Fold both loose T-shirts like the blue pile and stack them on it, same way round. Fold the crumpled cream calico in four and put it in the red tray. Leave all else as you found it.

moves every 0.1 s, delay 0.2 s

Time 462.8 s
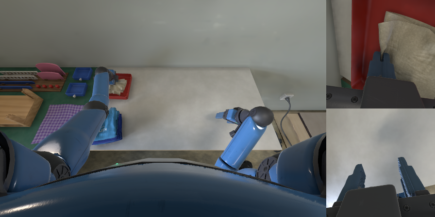C562 R579668323483591537592528473060e550653242 L411700415500586551495551414003e429625311

hold
hold
L500500501500499500510
L500499502500499500508
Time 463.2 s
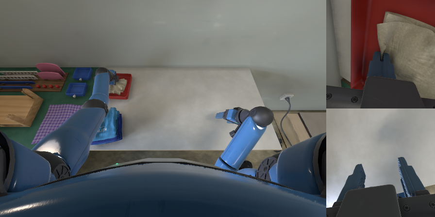C562 R579668323483591537592528473060e550653243 L411700416500586551495551414003e429624312

L500499502
L500498502500500499513
L500498502
L500498502500500500510
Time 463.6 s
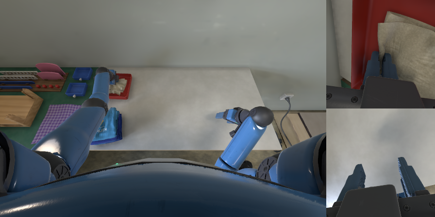C562 R579668323483591537592528473060e550653242 L411700416500586551495551414011e429623313

L500499502
L500499502501500500505
L500498502
hold
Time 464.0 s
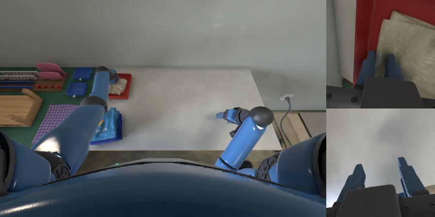C562 R579668323483591537592528473060e550653242 L411700417500586551496551414026e429621314

L500499501
hold
hold
hold
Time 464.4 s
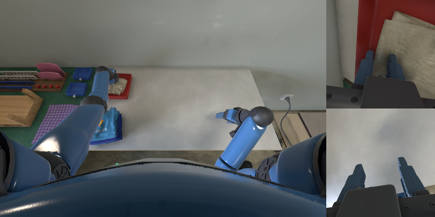C562 R579668323483591537592528473060e550653242 L411699418500585552496552415026e429621315

L500495501499500500500
L500490502
L500484503498501501500
L500482501497501501500
L499479499497500500500
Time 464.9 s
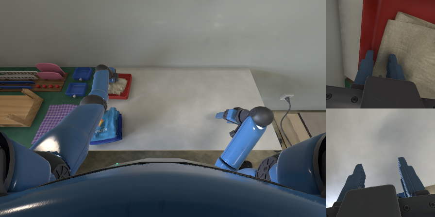C562 R579668323483591537592528473060e550653242 L411697418500586551496551414026e429621315

L499480494497500500500
L498480492497500500500
L498481491497500500500
L497481491497500500500
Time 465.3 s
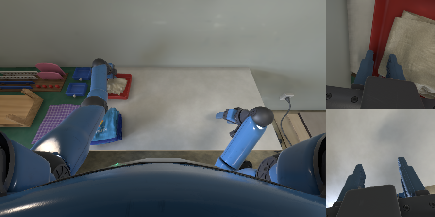C562 R579668323483591537592528473060e550653242 L411689418500588547494547412026e429622313

L497483489497500500500
L497483489497500500500
L498483488497500500500
L498484486496500500500
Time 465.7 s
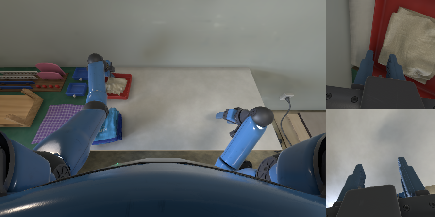C562 R579668323483591537592528473060e550653242 L410680413500590543495543410026e429626310

L498485486496500500500
L498487489
L498491491498500499500
L499496495
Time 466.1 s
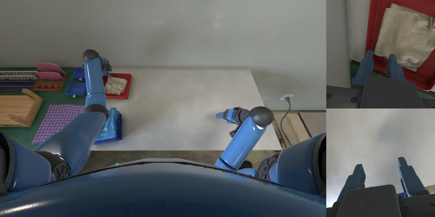C562 R579668323483591537592528473060e550653243 L409673408500592539495539408026e429628308

hold
hold
hold
L496499497499499502500
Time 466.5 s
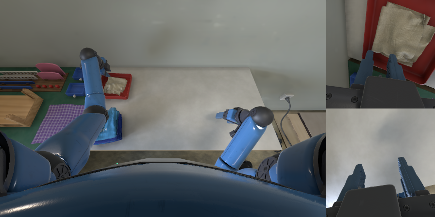C562 R579668323483591537592528473060e550653242 L408671405500593537495537407026e429628307

L490498493498499504500
L485497489497498507500
L481496486496497508503
L479496485496497509500
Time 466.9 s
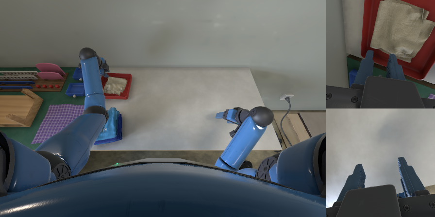C562 R579668323483591537592528473060e550653242 L405671403496594535494535406026e428629307

L479496485496497509500
L484497488496498507500
L489498492497498505500
L494499496
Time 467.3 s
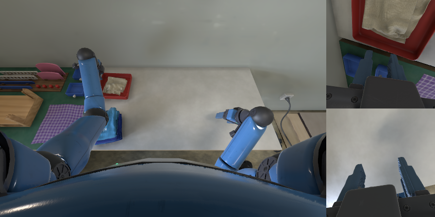C562 R579668323483591537592528473060e550653243 L397669397482594529495529404029e428630305

hold
hold
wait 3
L506503500500501499506
L513507499501501498516
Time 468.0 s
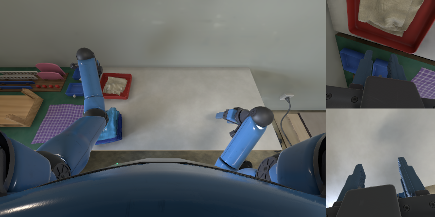C562 R579668323483591537592528473060e550653242 L394669396479594527495527404029e428631305

L519512499501501496500
L522515499502501495522
L523518498502502495500
L522519498502502495510
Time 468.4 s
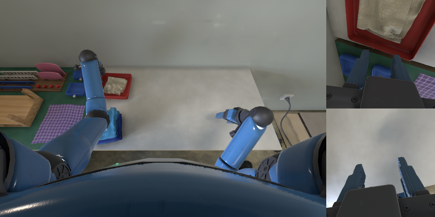C562 R579668323483591537592528473060e550653242 L399672395483594528495528404045e430632303

L519520499502502495500
L516521499501502495504
L514522499501501495500
L513523499502501496500
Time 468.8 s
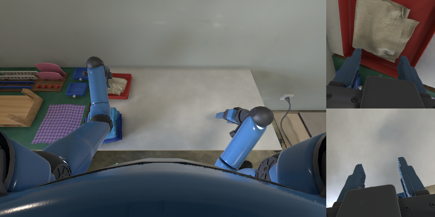C562 R579668323483591537592528473060e550653243 L408679395489595531494531405065e432636299

L511524499502502496500
L509525498501501496500
L505521499
L503515499501501499500
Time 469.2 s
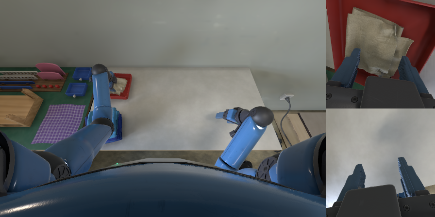C562 R579668323483591537592528473060e550653242 L415691394498594533494533406069e434637297

L502507500501501499500
hold
L500499500
hold
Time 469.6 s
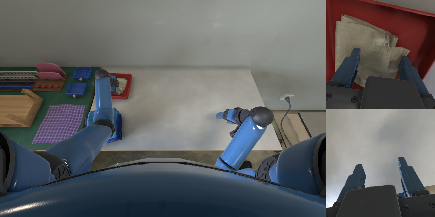C562 R579668323483591537592528473060e550653242 L416698394500594534494534406069e434638296

hold
L500501502
L500502503
L500503503
L499503502
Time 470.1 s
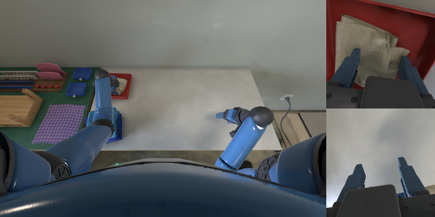C562 R579668323483591537592528473060e550653243 L416698394500594534495534406069e434638296

L500503501
L500504500
L500504500
L500504500
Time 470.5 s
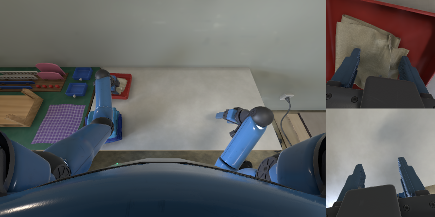C562 R579668323483591537592528473060e550653242 L416699395500594534495534406069e433637297

L500500500
hold
hold
hold
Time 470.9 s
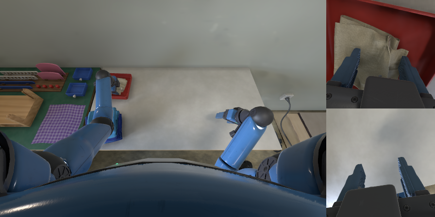C562 R579668323483591537592528473060e550653243 L416700396500594534495534406069e433637298

hold
hold
hold
L500501500
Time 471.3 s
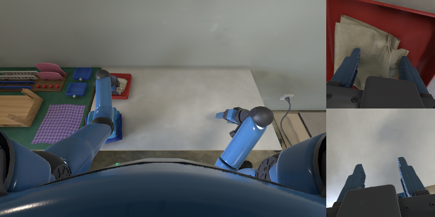C562 R579668323483591537592528473060e550653243 L416700396500594534495534406069e433637298

L502501500
L504501500
L504501500
L504501501
L505501501
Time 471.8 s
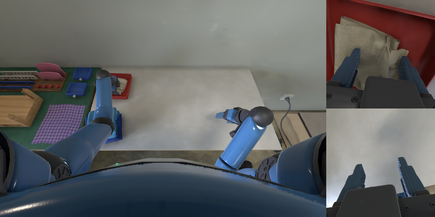C562 R579668323483591537592528473060e550653243 L417700396500594534495534406069e434637298

L505501501
L505501500
L505501500
L505501501
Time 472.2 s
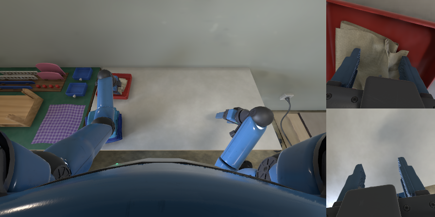C562 R579668323483591537592528473060e550653243 L419700396500594534494534406069e435637298

L505501501
L505501501
L504501501
L503501500
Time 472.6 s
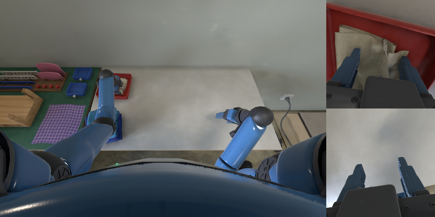C562 R579668323483591537592528473060e550653243 L421700396500594534494534406069e435637298

hold
hold
L500501500
L500500500
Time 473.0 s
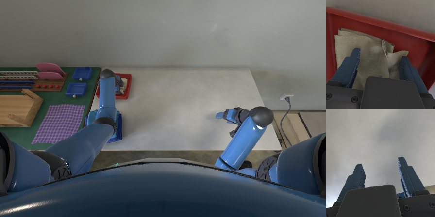C562 R579668323483591537592528473060e550653243 L422700396500594534494534406069e436637298

L500495500500499500500
L500489500
L500481500
L498476500499500500507
L494475501499499502500
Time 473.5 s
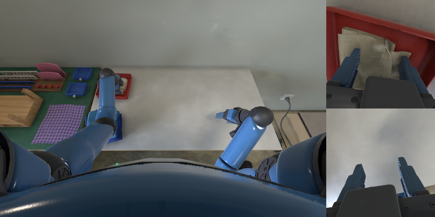C562 R579668323483591537592528473060e550653242 L422697396500594534495534406069e436637297

L489477502499499503512
L484479502498499503500
L481479503498499503515
L480479503499499503500
